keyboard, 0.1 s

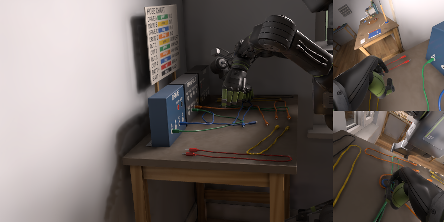R 339 480 1849, 9 98 17, 88 0 -48, 0, tips 18 36 107, 20 50 108, 7 45 63, -10 43 55, -22 42 51. L 181 367 1380, -23 97 7, 30 0 95, 9, tips 18 -30 107, 18 -64 108, 7 -43 74, -10 -40 66, -21 -39 59. Base. Camera 504, -2 26 97, 100 7 0

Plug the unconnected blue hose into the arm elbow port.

R> d3 f1 w9
